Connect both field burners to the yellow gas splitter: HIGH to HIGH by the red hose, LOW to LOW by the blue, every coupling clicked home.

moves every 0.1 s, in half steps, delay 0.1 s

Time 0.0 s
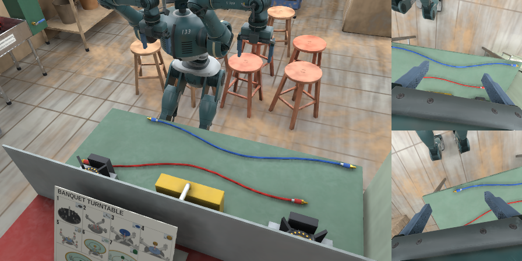C545 R451671552501600500591500459110e396630601 L553661512500600499591500458110e500624563

hold
B500501500
B502504500
B503507501
B505511501
B506515502
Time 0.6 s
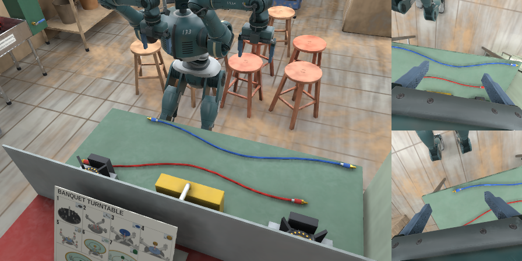C545 R452671551501600500591500459110e397630600 L554661511500600499591500458110e501624561

B508519502
B509522502
B511524502
B512527503
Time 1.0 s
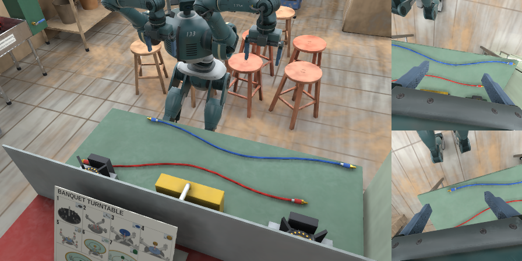C545 R459671545501600500591500459110e403630593 L560661505500600499591500458110e507624556

B513530503
B514533504
B515535504
B515536504
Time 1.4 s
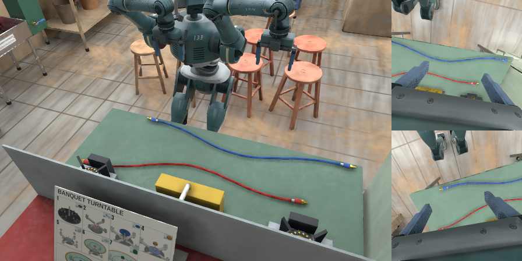C545 R469671534501600500592500460110e413630582 L571661496500600499591500459110e517624546

B515537503
B516538504
B517539504
B517539504
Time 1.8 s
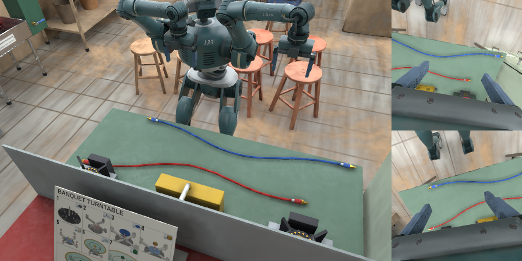C545 R482671521501600500592500461110e425630569 L584661484500600499592500460110e530624533

B517539504
B516539504
B516538504
B515537504
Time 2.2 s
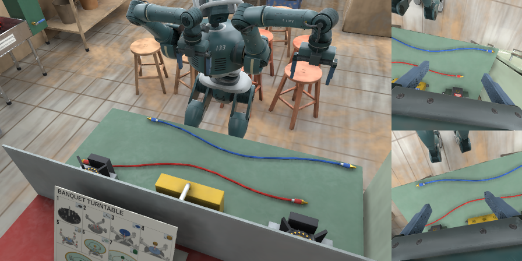C545 R495671508501600500593500462110e438630554 L598661472500600499592500461110e544624520

B515535504
B514533503
B514531503
B513529503
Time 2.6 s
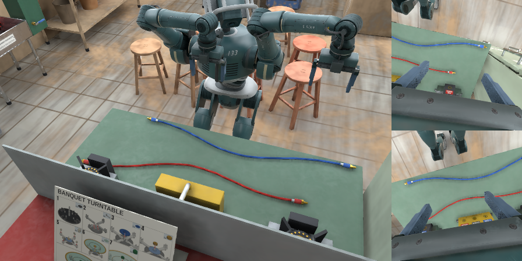C545 R509671494501600500593500464110e453630539 L613661459500600499593500462110e559624506

B511526503
B509523503
B508520502
B507517502
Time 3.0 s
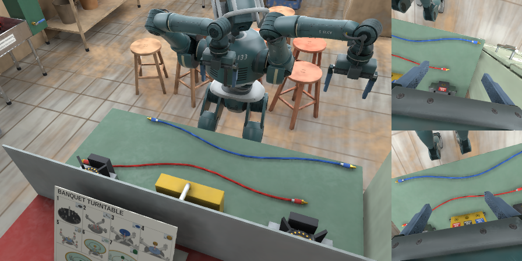C545 R518671486500600500593500464110e460630532 L621661453500600499593500463110e566624500

B506514501
B505510501
B503506500
hold
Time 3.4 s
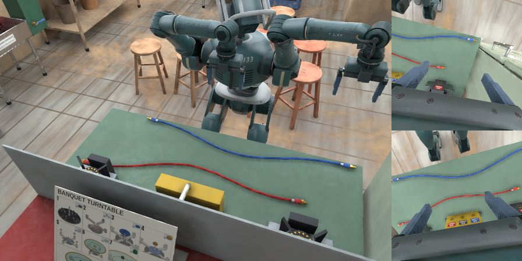C545 R523671481500600500594500465110e465630527 L627661448500600499593500464110e571624495

hold
hold
hold
hold
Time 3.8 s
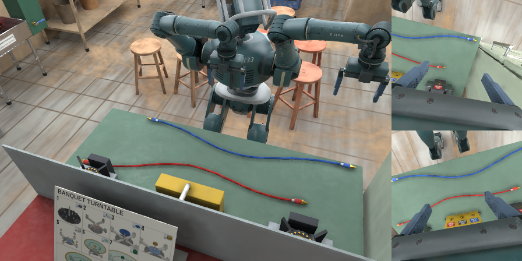C545 R523671481501600500594500465110e465630527 L627661448500600499593500464110e571624495

R480506498499502501485 L493518510506498505460
R457514497499506501500 L487540523513498509460
R435522495497512503500 L481560536518496513460
R419528495497514506500 L478572545522494517460e491510492
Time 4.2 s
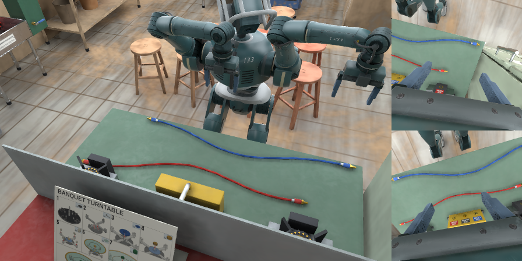C545 R515674481499600499592500460095e459632529 L625668452494600507593508465091e569625494

R406532494497516506500 L478582558527492521460e495510490
R399534493496520507500e441514533 L480584568528490523460e498510485
R395534492496524507500e444514536 L480582576529488521467e500510482
R395534492495524509500e448518534 L483578582529488521500e506510481
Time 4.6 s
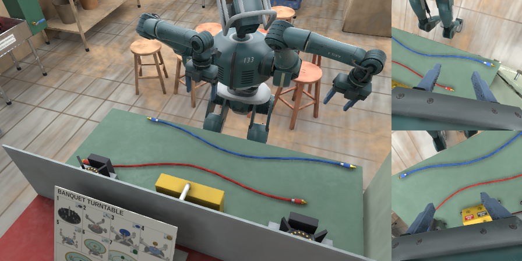C545 R497680479495600497586503450095e449634533 L620684464479595523593527474060e569627492

R393536493495524509500e451522534 L488572586528486523500e516510479
R393536493495526509500e455522532 L491566591527482521500e524508476
R393534493493528510500e459522531 L494558594525480520500e531506474
R395534492495528512500e465522527 L497550596525480520500e541506472
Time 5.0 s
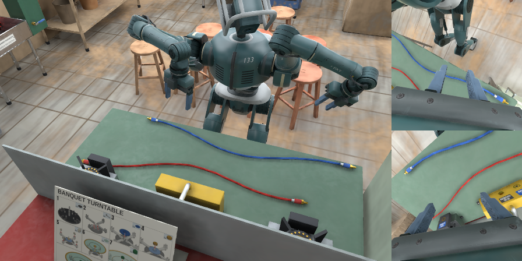C545 R471688478487599495573506432095e436640542 L618700485459582539588547495040e574629486

R393536493495528512500e467522524 L501544600527480518500e554508470
R395534492493528510500e470522524 L504536603525478517500e566508471
R393534493493528510500 L507528606524476516500e578508473
R395534495493530510500 L510520606522476517500e589512475
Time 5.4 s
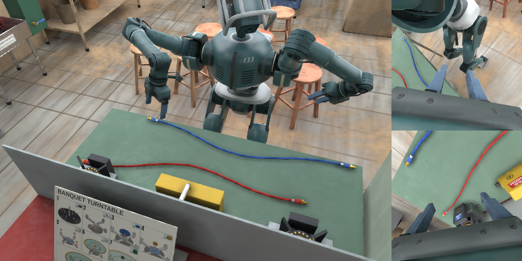C545 R448696476479598494557508418095e430645548 L618709508441567545580558519040e588631480

R395534495493530510500 L513510608522476517500e602518479
R395534495495528512500 L516502608524474516500e611522487
R395534495495528512500 L519494608524474516500e617526495
R395534495493528510500e482532502 L520486607522474514500e621534506
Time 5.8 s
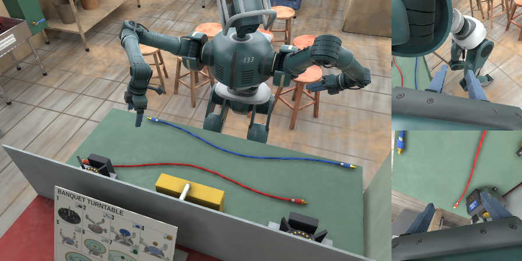C545 R426704475470595496537508407095e425650550 L621710531425551541566562543040e612635477

R396534493493528510500e479540500 L521476602522474514500e618538515
R395536495493528510500 L523468601522472514500e618544525
R395536495493526510500e487536491 L524460596519472515500e612550533
R398536494493524510500e488540487 L524452594519472515500e603554541
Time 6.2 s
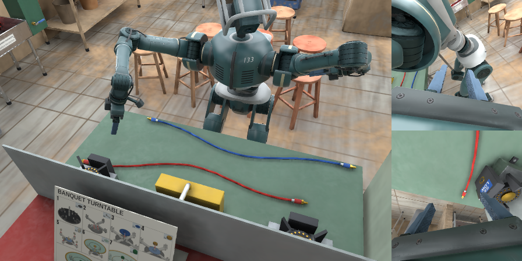C545 R406710474464593499519506402095e422656550 L624705549413538532549561562040e631641480

R401544494495524509500 L523442588519472515500e596558546
R403552494495522509500 L523432582519472515500e591564552
R415558493495520509500 L524422572518472516500e582570555
R425564494495518509500 L520414561518472516500e573578557
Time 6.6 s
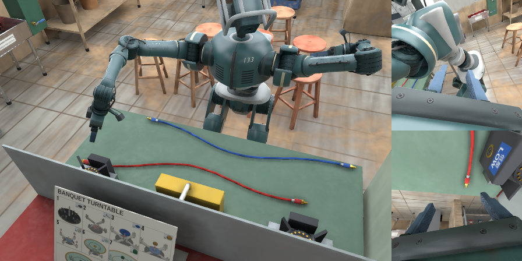C545 R385721473458591502501503400095e421664546 L629692567404525516527556578040e652654490

R445564496496514507500 L517408544516474515500e561582558
R461562495496510504500 L512404529515474513500e556596563
R474558496497506503500 L506400508513474512500e546608563
R484554497 L502396483512476511500e538628574
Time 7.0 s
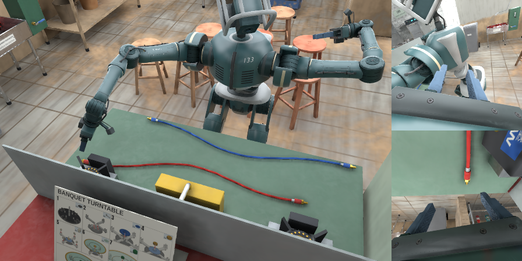C545 R373734472455589505490500400095e421671541 L632672576401514497505548588040e666672503

R491546498 L492402455509480505500
R497538497 L483414432506484500500
R499524499 L477440423503488494500e483430444
L477462426501492493500e466412424
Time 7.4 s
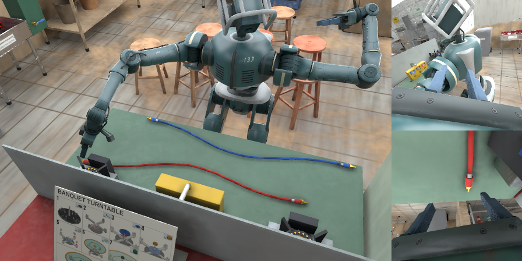C545 R371743472455589505490500400095e421676538 L629653565402513484491543590040e671687512

L481474432501494493500
L481484432500496492500
R501500499500502500500 L481492432498498490500
L479496430499498489500e472506451
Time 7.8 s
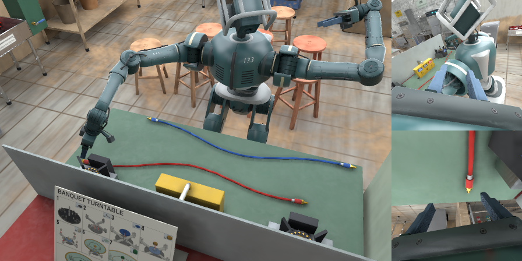C545 R371744472455589505490500400095e421677538 L625648550404519481491544589040e663671496

L479500433499498489500e493546472
L482506439498498487500e505564488
L484508443498500487500e507566495
L483508441499500486500e509562502
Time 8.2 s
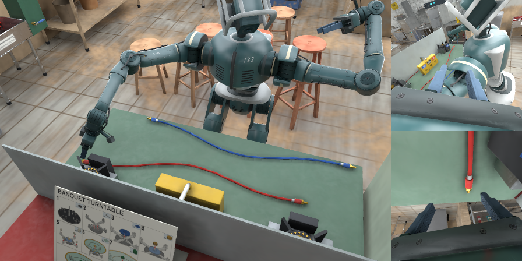C545 R372744472455589505489500401095e422677538 L620648536406527480494546589040e659677488

Re500500500 L483510441499500486500e507556507
Re500500500 L483512444499500486500e508554512
L484514446501500487500e506548514
L484516446501500487500e508548518
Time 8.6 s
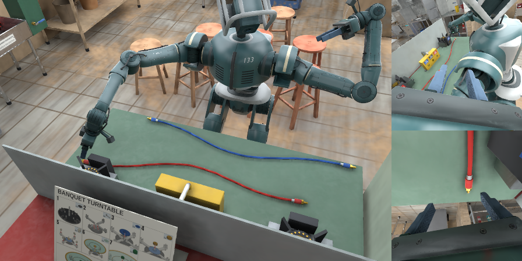C545 R372744472455589505489500401095e422677538 L617651524409536480499547588040e660689489

L481522440499500486500e508546524
L481524437499500483500e508540524
L481528432499500480500e510534528
L479536419500502476500e510530528
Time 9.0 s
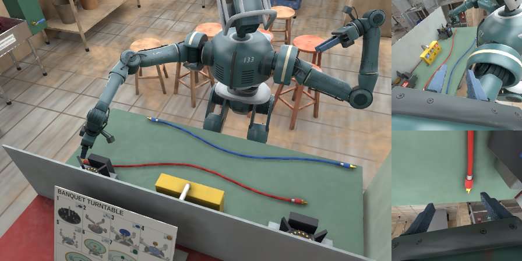C545 R372744472455589505489500401095e422677538 L613655511414546480505547588040e662699494

L475546408500502473500e507520525
R500500500 L472552402500500470500e507514519
L473556404500500470500
L475558405500500467500
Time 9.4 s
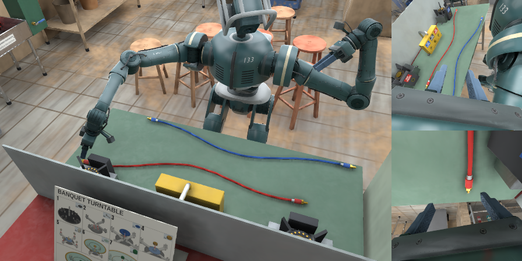C545 R372744472455589505489500401095e422677538 L606666489426565481517545588040e664704499

L476562406501500466500
L479564409501498466500
L479566409500498467500
L478568411501496466500
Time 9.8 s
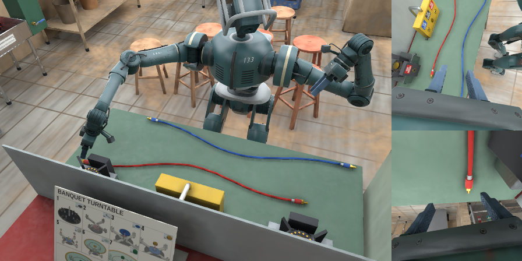C545 R372744472455589505489500401095e422677538 L602678472442580482526539588040e665701500

L480570412501496466500
L483572415501496466500
L484574416501494463500
L484576416501492463500e481366491
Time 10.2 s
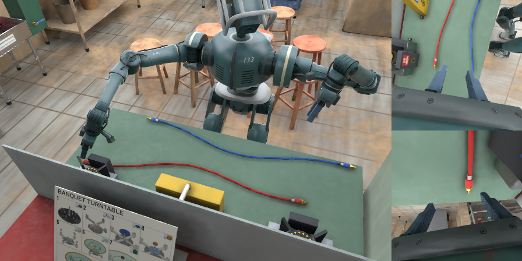C545 R372744472455589505489500401095e422677538 L597695452468593482534529589040e667680502

L486576420501492463500e457368473
L487578419501492463500e435380453
L488578420501490463500
L487578424501490463500
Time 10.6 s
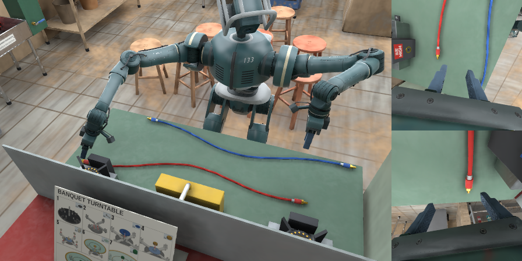C545 R372744472455589505489500401095e422677538 L595710437492598482537519591040e659659496

L489578428502490464500
L491578433501488466500
L492576437500488467500e394498424
L491568444498488469500e410524430
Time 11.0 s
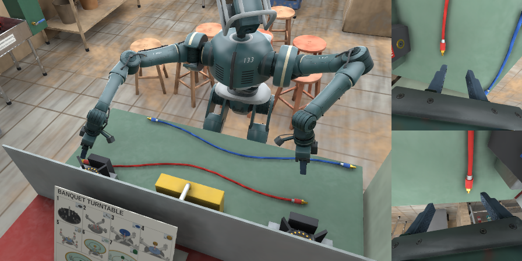C545 R372744472455589505489500401095e422677538 L592727422520597485534507594040e636647480

L493560451498488472500e423538439
L496552459499490477500e439544451
L497544468499492483500e453542463
L497536476499494486500e462534474
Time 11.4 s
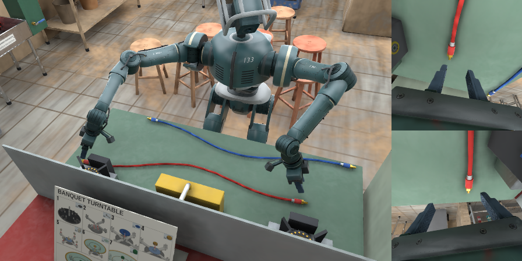C545 R372744472455589505489500401095e422677538 L591739413539591488528501596040e619654466

L498526485500496492500
L500514492
L500504497499500499500
hold
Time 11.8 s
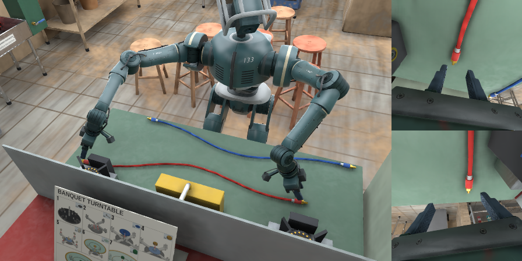C545 R372744472455589505489500401095e422677538 L590744410544589489525500597040e613660462

hold
hold
R500498500 L500498500
Re499508504 Le503508503
Re499514507 Le503514505
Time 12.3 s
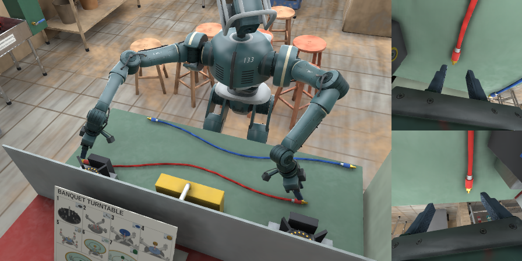C545 R372744472455589505489500401095e422677538 L590744410544589488525500597040e613660462

Re499518507 Le506518508
Re500518506 Le506518508
Re500520506 Le505520510
Re502522504 Le503520508
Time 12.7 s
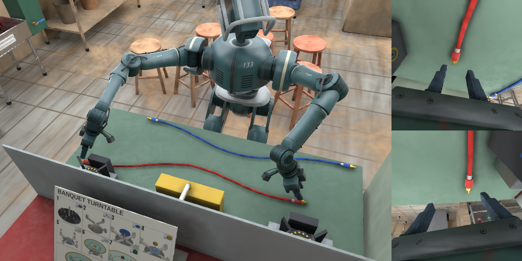C545 R372744472455589505489500401095e421680539 L590744410544589488525500597040e614663464

Re502520504 Le503520508
Re500516503 Le502518507
R500500500 L500502500
R500502500e501506501 Le499508501
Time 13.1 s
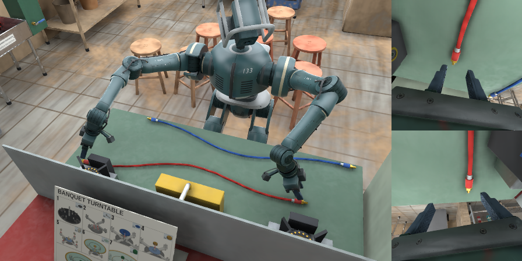C545 R372744472455589505489500401095e422685539 L590744410544589488525500597040e615667465

hold
hold
hold
hold
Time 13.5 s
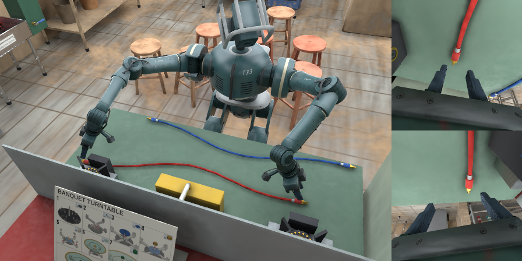C545 R372744472455589505489500401095e422686539 L590744410544589488525500597040e615668466

hold
R500522497 L496520496
R500542494 L493538493
R498552493500498500500 L494546492501502501500
R500548494 L495544493
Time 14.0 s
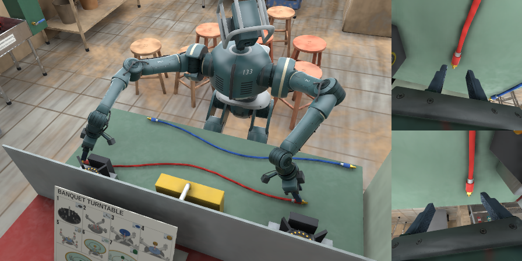C545 R372748472455589505489500401095e422688538 L590748409544589488525500597040e613670465

R500538497 L497536497
R500528497 L499526499
R501514499 L500514500
hold
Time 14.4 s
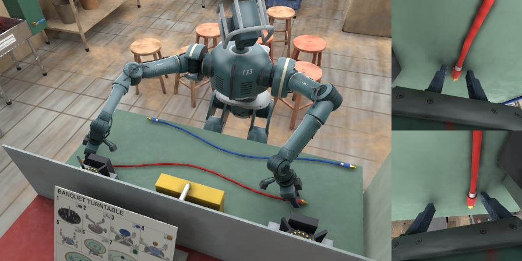C545 R371757471455589504490500400095e422692537 L589756408544589489526500597040e612674462

hold
R499500501500500500460 L500498500500500500460
R499500501500500500460
R500500500500500500460 L500500500
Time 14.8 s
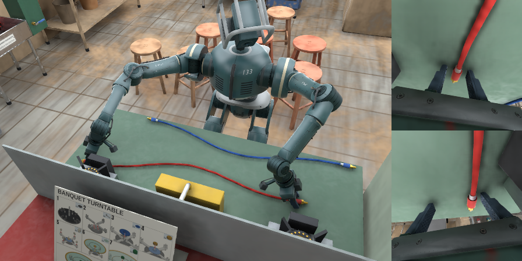C545 R372757471455589504490500400091e422692537 L589756408543589489526500597039e612674462

R500500500500500500460
R500500500500500500460
R500500500501500499460
R500500500500500500460
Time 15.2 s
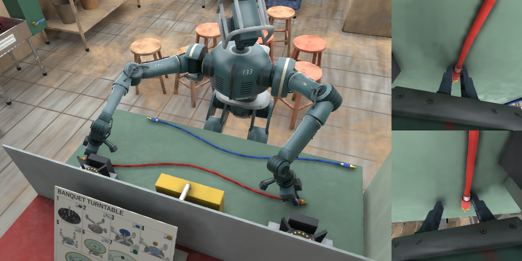C545 R371757471455589504490500400055e422692537 L589756408543589489526500597016e612674462

R500500500500500500460
R500500500500500500463
hold
hold
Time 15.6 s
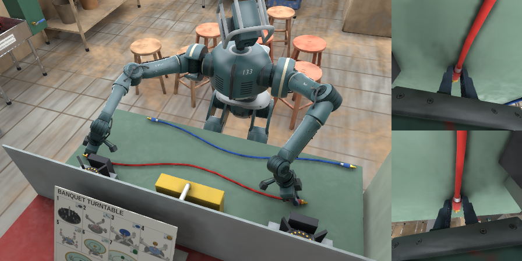C545 R371757471455589504490500400019e422692537 L589756408543589489526500597016e612674462

hold
hold
hold
R499480501 L501480501e509496502
R502458504 L502458504
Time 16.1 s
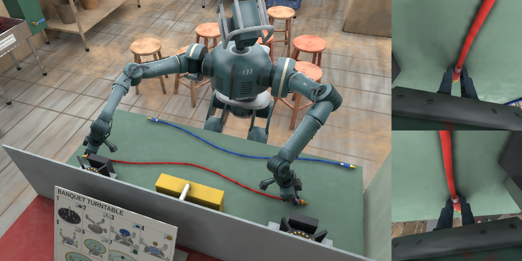C545 R372757471455589505490500400016e422692537 L589756408544589489526500597016e612674462

R505434512500498500500 L502434510500504500500
R508422524500492500500 L505424518500510500500
R513416539500486500500 L512416532500518500500
R521414551500480500500 L516416542500526500500
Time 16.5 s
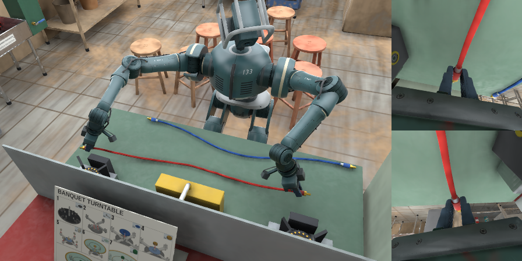C545 R373740475455589502496500400016e419683546 L590739412542589485533500594016e619665468

R527422559501474499500e474484595 L518422551500532500500e568466550
R529430564501472499500 L520432556501536499500
R529440566500472500500 L520442556501536499500
R532450563500472500500 L521452554500536500500
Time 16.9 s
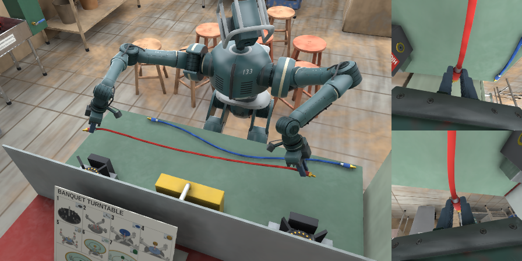C545 R379726487455589494514500401016e416681562 L594726422538589476553500584016e630660477

R533460559501470499500 L520460553501536501500
R534466555501470499500 L518466549503536500500
R534472549501472499500 L517472544501536499500
R536476543501472499500 L515476543500536500500
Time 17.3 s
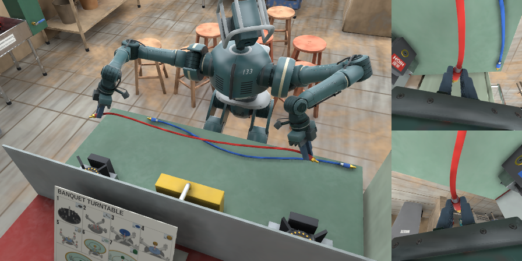C545 R386718499457589484535499406016e414685580 L598717433530589467574500567016e644660488

R539482538501470499500 L515482540500536500500
R541486532500470500500 L515486535500536500500
R545490524500472500500 L512490529501536499500e545556524
R551492518501472499500 L510492525500536500500
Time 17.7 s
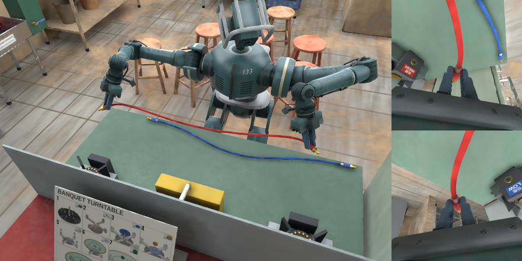C545 R396714508462589474556499417016e414693591 L601713442519589458591500541016e658672497

R556496510503470500500 L507496519500536500500
R560498502500470500500 L505498515501538501500
R567502491500472500500 L503504508503538500500
R575506479501472499500 L501506501500536500500
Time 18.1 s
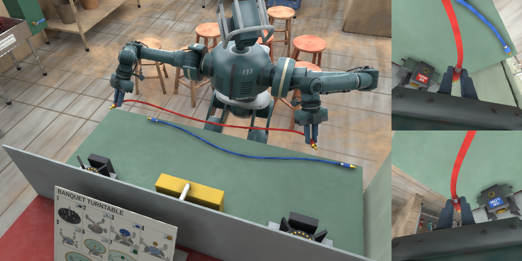C545 R407713509468589467571500429016e415695594 L602713446508589455598500518016e664682500

R584510466501470499500 L500510494500536500500
R591512458499472499500e498466472 L498514487500536500500
R594516449500474500500e498456460 L495518479500532500500
R592518445500476500500e500454446 L493520475500530500500
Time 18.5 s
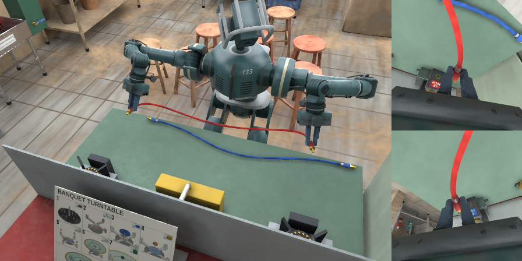C545 R428716500476589461585500447016e414688587 L602716443495589455599500489016e667694501

R589524440501478499500e504450436 L491522471500528500500
R589524437499480499500e507450429 L488522468500524500500
R586524434499482499500e513454420 L488524465500522500500
R581528433499484499500e518458414 L487528461500518500500
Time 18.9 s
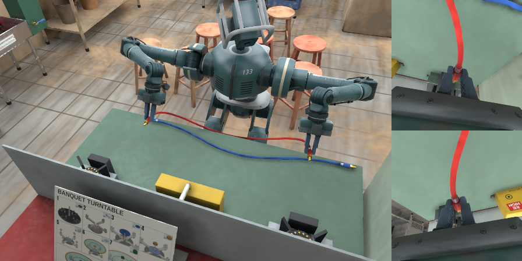C545 R445720488481589459591500459016e415680576 L600720437488589456596499472016e666694501

R578530431 L486530458499512501500
R575532431499496499500 L485532457
R574534429 L485534454
R572538428 L483536450
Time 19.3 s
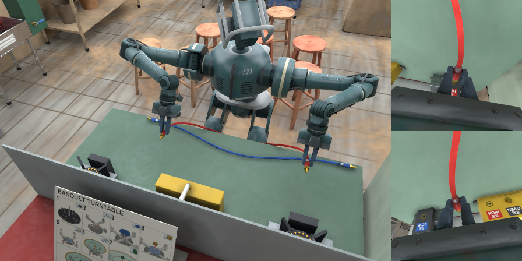C545 R461727474484589458594500465016e420672556 L597727428484589457594500465016e665688498

R567540425e553488402 L482538449500500500500
R562542424 L480542444
R555544423 L480542442
R548544422 L478542440
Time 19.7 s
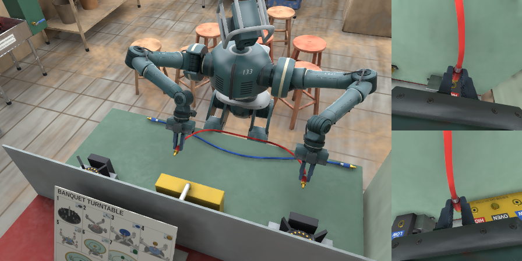C545 R476736458485589458594500465016e430670535 L593736417484589458594500465016e657678491

R534542426499500501500 L478540440e455490452
R522538434 L478538443
R509532441 L480532450
R501526450 L482526457
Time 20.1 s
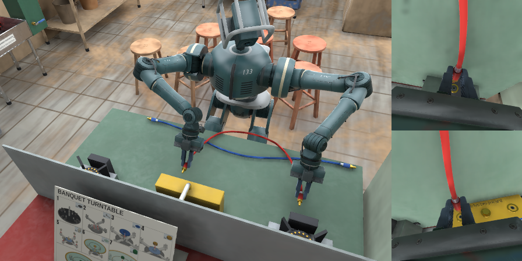C545 R482745444484589458594500465016e441675520 L588744404484589458594500465016e647675481

R495520461 L487518464
R493514472 L491514474
R496508486 L495506485
L498502496
